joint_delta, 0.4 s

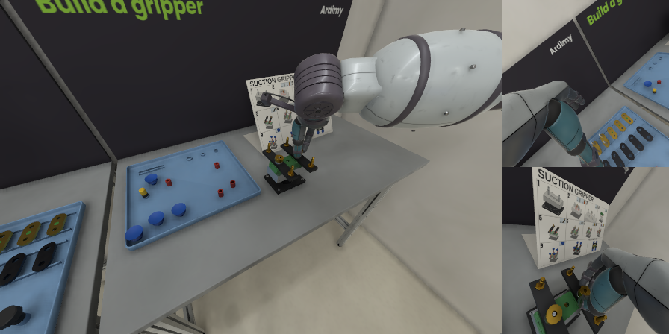R joints 144 62 -106 133 64 -100 112, 621 -284 128, 4 0 -100, 72 -70 3, 18, tips 20 39 153, 34 78 154, 9 76 155. L joints 45 82 37 116 88 -104 21, 505 547 357, 0 0 -100, -100 0 0, 119, tips 21 14 152, 30 -130 154, 6 -130 154. Torso joints 364. Base. Head -15 42. Camera 237 -21 441, 72 -19 -67, -26 -97 0

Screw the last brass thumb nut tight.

R561362404380725371902485t503517496i499493498m500492497 L500501499500501502501500 B500500500 E501500
